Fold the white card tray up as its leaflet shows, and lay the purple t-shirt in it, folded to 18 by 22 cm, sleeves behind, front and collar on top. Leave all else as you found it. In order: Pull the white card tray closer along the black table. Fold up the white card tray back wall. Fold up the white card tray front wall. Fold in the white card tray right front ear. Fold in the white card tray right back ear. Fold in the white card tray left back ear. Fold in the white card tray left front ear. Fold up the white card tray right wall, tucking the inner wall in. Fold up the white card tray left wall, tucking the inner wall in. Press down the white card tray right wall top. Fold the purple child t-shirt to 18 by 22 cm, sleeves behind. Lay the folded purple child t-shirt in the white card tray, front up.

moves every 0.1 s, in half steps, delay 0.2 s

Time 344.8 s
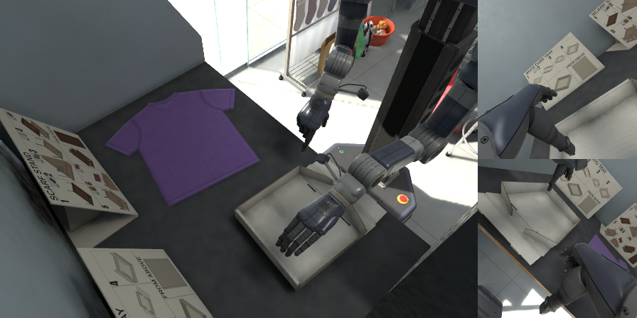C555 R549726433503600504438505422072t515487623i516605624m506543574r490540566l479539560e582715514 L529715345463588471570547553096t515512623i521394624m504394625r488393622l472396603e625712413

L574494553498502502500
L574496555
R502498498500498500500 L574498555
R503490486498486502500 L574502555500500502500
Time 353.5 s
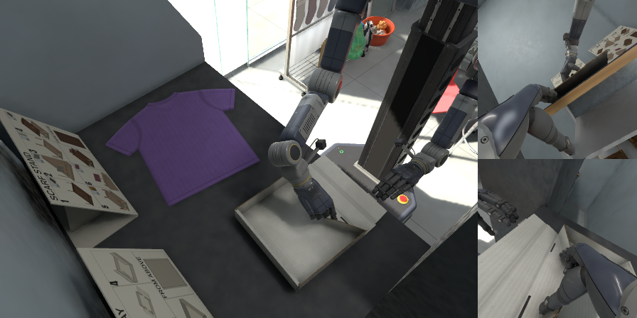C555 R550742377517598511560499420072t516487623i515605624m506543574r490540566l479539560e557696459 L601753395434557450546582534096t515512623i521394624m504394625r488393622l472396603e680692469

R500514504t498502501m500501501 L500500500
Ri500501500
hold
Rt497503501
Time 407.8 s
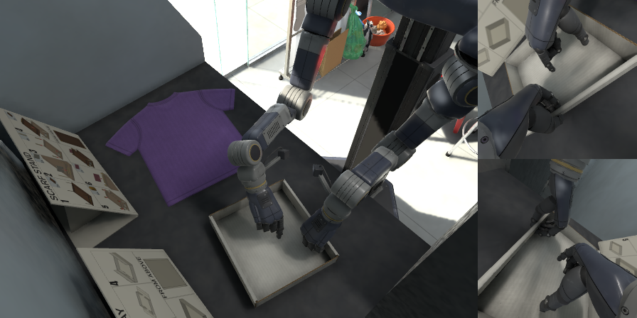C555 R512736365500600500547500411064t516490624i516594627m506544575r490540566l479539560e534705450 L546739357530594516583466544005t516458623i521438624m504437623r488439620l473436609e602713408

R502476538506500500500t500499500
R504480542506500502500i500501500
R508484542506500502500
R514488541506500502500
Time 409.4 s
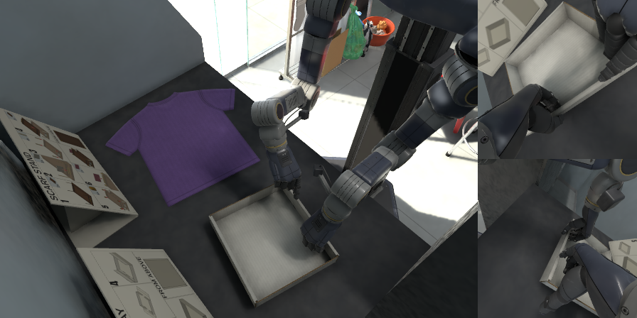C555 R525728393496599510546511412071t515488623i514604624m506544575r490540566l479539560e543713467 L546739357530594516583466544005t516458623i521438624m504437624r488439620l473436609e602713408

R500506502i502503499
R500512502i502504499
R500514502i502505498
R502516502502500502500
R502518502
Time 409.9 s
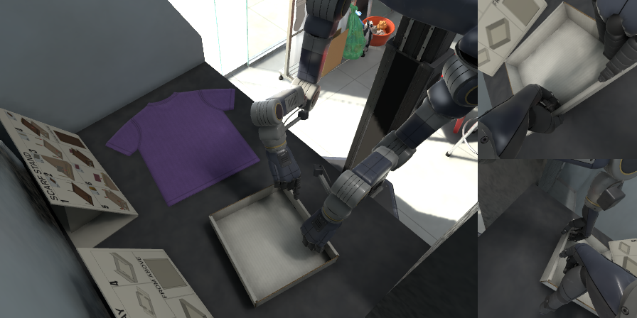C555 R525729393496599509546510412072t515487623i515605624m506544575r490540566l479539560e543713467 L546739357530594515583466544005t516458623i521438624m504437624r488439620l473436609e602713408

R502518502
R502520502
hold
R502520502i502504498
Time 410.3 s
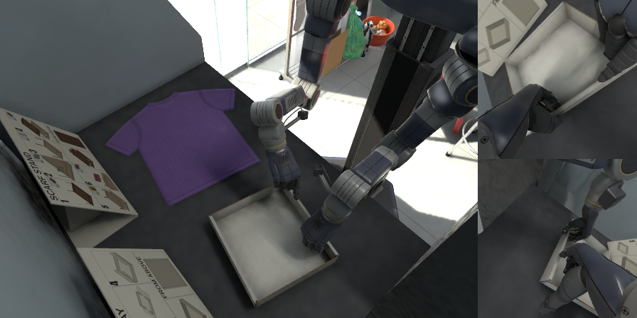C555 R525729393496600507546508412072t515488623i515605624m506544575r490540566l479539560e544714468 L546739357530594515583466544005t516457623i521438624m504437624r488438620l473436609e602713408

hold
R502520502
R502522502
hold
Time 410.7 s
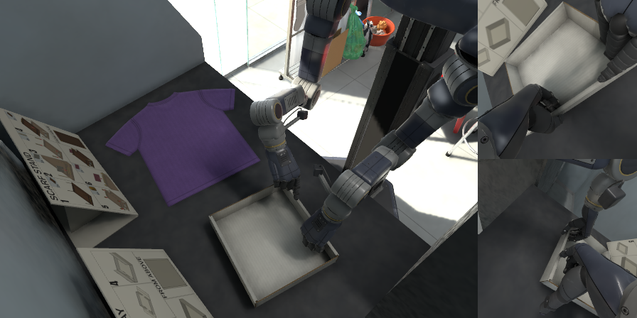C555 R525729394496600506546507412072t515488623i515605624m506544575r490540566l479539560e544714468 L546739357530594515583466544005t516457623i521438624m504437624r488438620l473436609e602713408

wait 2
L500506500t501486495i500509497m500502500r500502499
R502520502 L500504498t499500500i500501500m500501500r500501500
R502514502 L500502498t500501500i500499500m500499500r500499500l500498500
R502506502 L500500498t500502500i500497500m500497500r500497500l500497500
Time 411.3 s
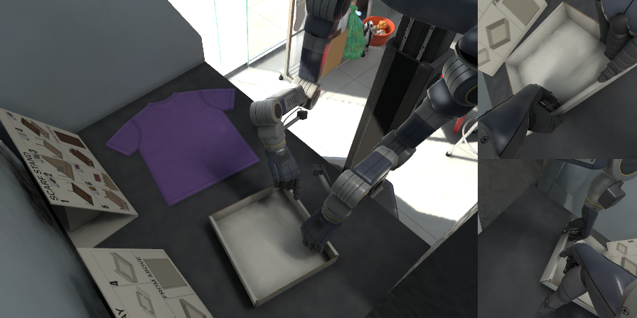C555 R524729394496600506546507412072t515488623i515605624m506544575r490540566l479539560e544714469 L546739357530594515583466544006t516458623i521437624m504436624r488438620l473436609e602713408

R504498502 L498498498t500502499i500496500m500495500r500495500l500495500
R502488502 L498494498t500512500i500491501m500491501r500491500l500492500
R496474506i500504498 L500484500t500526500i500483501m500484501r500484501l500487500
R489464516502502502500i500503498 L500476502t500532500i500477501m500478501r500478501l500480499
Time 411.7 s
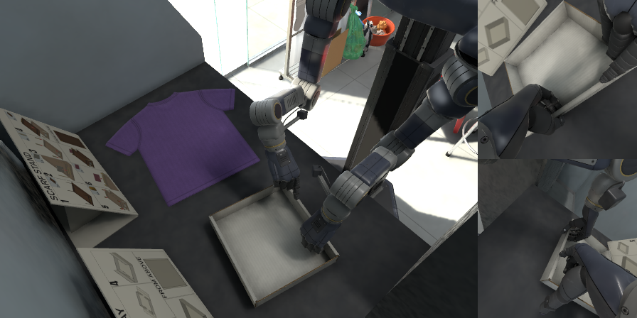C555 R524729394496600508546509412072t515488623i516606624m506544575r490540566l479539560e544714468 L545739356531594516583466544013t516462624i521434624m504433624r488435621l473433609e601713407

R479466535500512500500i499501499 L498466500498500504500t500529500i500474500m500475500r500482501l500480498
R472474551500522500500 L492454498496500508500t500522500i500480499m500477500r500476500l500481495
R470478559500526502500 L482454497494500510500t500518499m500485500r500484500l500487495
R470480559500526500500 L474462493494500512500i500494499r500490499l499490495
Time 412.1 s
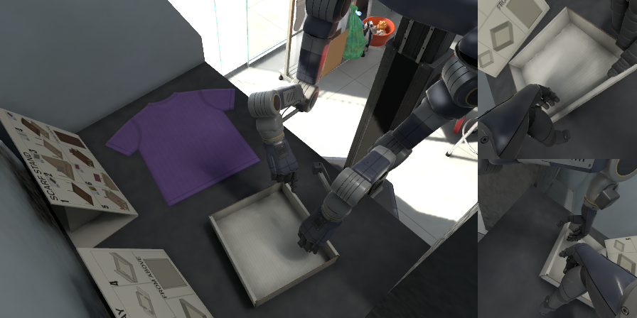C555 R522722398496599510543511410071t515488623i516604624m506544575r490540566l479539560e542713467 L545734356529594515583467544071t515494624i521408626m504409626r488412622l473411609e598712407

R470480557498524500500 L466468491495500514500r500495499
R470482553498524500500 L460474490493500514500
R472486547500526502500 L456478490493500514500e476490505
R474490543500526502500 L456482490493500514500
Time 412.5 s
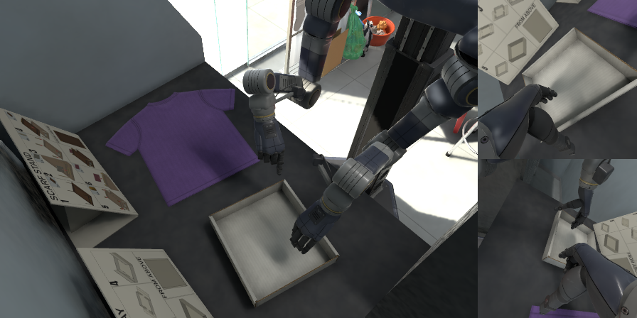C555 R515718410498600509524510404070t515488623i516602625m506544575r490540566l479539560e545714472 L539725354520597511586477545096t515512623i521395624m504394626r488395622l472396602e594710406

R474492541498526502500 L454488490491500514500
R473492537498526502500 L454494490491500516500
R473492535498526502500 L452502490493500516500
R473492535498526502500 L452508492493500516500
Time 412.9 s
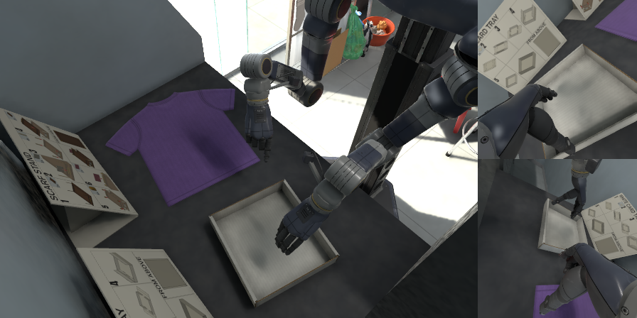C555 R508715420498600509504509400070t515488623i516602625m506544575r490540566l479539560e547715475 L528721351510599505588489546096t515512623i521395624m504394626r488393621l472395602e589708407

R475492535498524502500 L452510492491500516500
R475494537498524502500 L452510492491500516500
R473494537498526502500 L452512492491500516500
R473492535498526502500 L452512494491500516500
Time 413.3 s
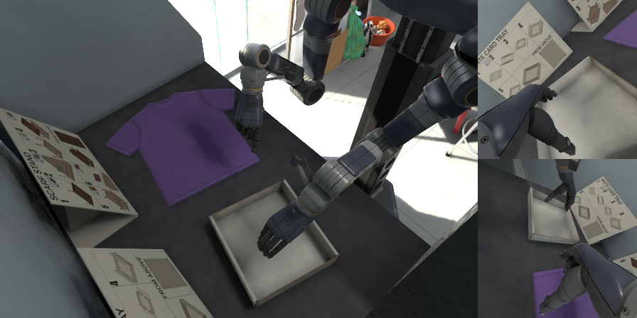C555 R502714428499600507485507401070t515488623i516602625m506544575r490540566l479539560e548716477 L516723349498600499588502547096t515512623i521395624m504394626r488393621l472395602e589708407

R475492535498526502500 L456516494493500516500
R475494537500526502500i500503499 L460522494493500514500
R473492535500526502500 L468530493494500510500
R475492533498524500500 L476534493498500504500
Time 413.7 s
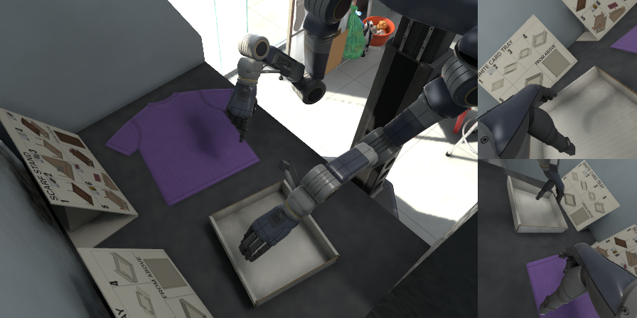C555 R496712436499600505465505406070t515488623i516602625m506544575r490540566l479539560e550716478 L504726347486599493587516546096t515512623i521395624m504394626r488393621l472395602e589708407

R487496521498514500500 L488522494
hold
hold
L502498502
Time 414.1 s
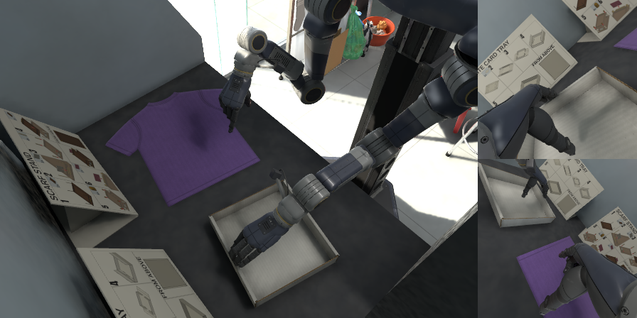C555 R491711442499600504450503413071t515488623i516603625m506544575r490540566l479539560e549716478 L498732345482598491587520546096t515512623i521395624m504394626r488393621l472395602e589708407

hold
L502500500
L504500500
hold
L504498500
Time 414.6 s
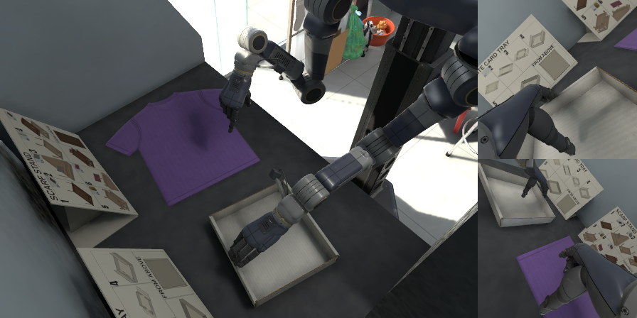C555 R491711442499600504450504413071t515488623i516603625m506544575r490540566l479539560e549716479 L498732345482598491587520546096t515512623i521395624m504394626r488393621l472395602e589708407

hold
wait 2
L502502500
L500508500
L498512498
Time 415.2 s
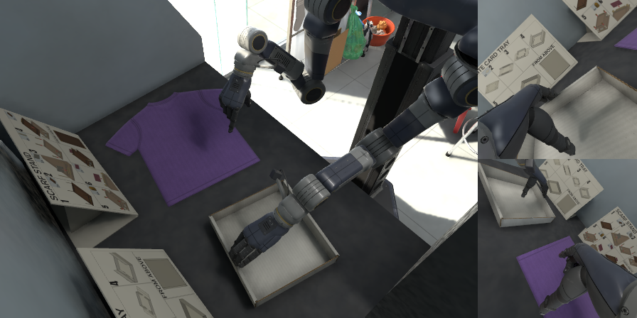C555 R491711442499600504450504413071t515488623i516603625m506544575r490540566l479539560e549716479 L499732345482598491587520546096t515512623i521395624m504394626r488393621l472395602e589708407

L500514500
L502518500
R500500498 L502520500
L502522500
